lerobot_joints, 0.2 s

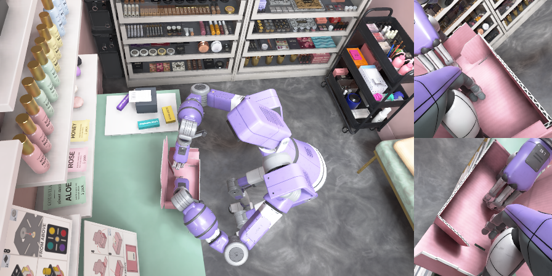R joints 103 41 -61 120 75 -96 -5, 453 -115 889, 6 -42 -90, 29 87 -39, 81, tips 15 -1 124, 21 95 126, 4 95 125, -12 94 122. L joints 85 36 -49 105 88 -82 -45, 469 50 837, 7 -3 -100, 17 99 -1, 73, tips 15 -2 124, 21 -87 126, 4 -94 125, -12 -95 122. Torso joints 320. Base. Camera 566 588 2180, -17 -51 -84, -98 18 8
{"right_j1.pos": 103.0, "right_j2.pos": 41.4, "right_j3.pos": -61.0, "right_j4.pos": 120.3, "right_j5.pos": 74.7, "right_j6.pos": -96.3, "right_j7.pos": -5.3, "right_grip.pos": 84, "right_thumb_x.pos": 15.2, "right_thumb_y.pos": -0.9, "right_thumb_z.pos": 124.2, "right_index_x.pos": 20.7, "right_index_y.pos": 94.6, "right_index_z.pos": 125.7, "right_middle_x.pos": 3.9, "right_middle_y.pos": 94.6, "right_middle_z.pos": 125.3, "right_ring_x.pos": -12.5, "right_ring_y.pos": 94.4, "right_ring_z.pos": 121.8, "left_j1.pos": 85.4, "left_j2.pos": 35.8, "left_j3.pos": -48.7, "left_j4.pos": 105.5, "left_j5.pos": 87.6, "left_j6.pos": -82.3, "left_j7.pos": -44.8, "left_grip.pos": 76, "left_thumb_x.pos": 14.8, "left_thumb_y.pos": -2.2, "left_thumb_z.pos": 124.5, "left_index_x.pos": 20.5, "left_index_y.pos": -87.1, "left_index_z.pos": 125.9, "left_middle_x.pos": 3.8, "left_middle_y.pos": -93.6, "left_middle_z.pos": 125.4, "left_ring_x.pos": -12.1, "left_ring_y.pos": -94.9, "left_ring_z.pos": 121.6, "t1.pos": 320.0, "forward.pos": 0.0, "left.pos": 0.0, "turn_left.pos": 0.0}

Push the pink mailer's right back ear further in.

{"right_j1.pos": 103.3, "right_j2.pos": 39.5, "right_j3.pos": -61.5, "right_j4.pos": 118.6, "right_j5.pos": 73.9, "right_j6.pos": -96.3, "right_j7.pos": -5.3, "right_grip.pos": 84, "right_thumb_x.pos": 15.2, "right_thumb_y.pos": -0.7, "right_thumb_z.pos": 124.3, "right_index_x.pos": 21.0, "right_index_y.pos": 94.5, "right_index_z.pos": 125.5, "right_middle_x.pos": 3.9, "right_middle_y.pos": 94.8, "right_middle_z.pos": 125.3, "right_ring_x.pos": -12.6, "right_ring_y.pos": 94.4, "right_ring_z.pos": 121.6, "left_j1.pos": 85.0, "left_j2.pos": 35.6, "left_j3.pos": -49.7, "left_j4.pos": 105.1, "left_j5.pos": 86.4, "left_j6.pos": -82.2, "left_j7.pos": -45.0, "left_grip.pos": 81, "left_thumb_x.pos": 15.2, "left_thumb_y.pos": -0.5, "left_thumb_z.pos": 124.4, "left_index_x.pos": 20.6, "left_index_y.pos": -92.4, "left_index_z.pos": 125.4, "left_middle_x.pos": 3.8, "left_middle_y.pos": -93.1, "left_middle_z.pos": 124.7, "left_ring_x.pos": -12.2, "left_ring_y.pos": -94.8, "left_ring_z.pos": 121.6, "t1.pos": 319.7, "forward.pos": 0.0, "left.pos": 0.0, "turn_left.pos": 0.0}
